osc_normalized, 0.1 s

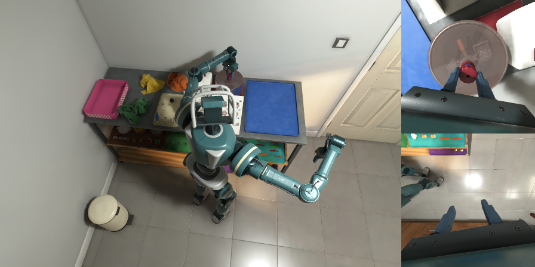R 409 -485 283, -1 1 -100, 76 -65 -1, 60. L 596 367 237, 0 0 -100, -4 100 0, 38. Base. Camera -463 -465 1578, 35 40 -85, 71 -71 -4

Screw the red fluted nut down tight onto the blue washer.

[0.000, 0.000, 0.000, 0.000, 0.000, 0.000, -0.09, 0.000, 0.000, 0.000, 0.000, 0.000, 0.000, 0.04, 0.000, 0.000, 0.000]
